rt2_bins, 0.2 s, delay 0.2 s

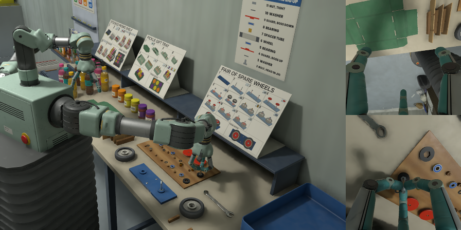R 454 -518 34, 0 0 -100, 21 98 0, 4, tips 0 -10 132, 9 5 132, -8 5 132. L 479 191 250, 0 0 -100, 0 -100 0, 142, tips 0 82 147, 71 -41 147, -71 -41 147. Base. Camera -640 -1026 923, 76 46 -46, 54 -84 4

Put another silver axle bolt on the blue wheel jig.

0 128 128 131 128 128 128 255 128 128 128 128 128 128 129 127 128 128 128 128 128 128 128 0 128 128 128 128 128 128 128 128 128 128 128 128
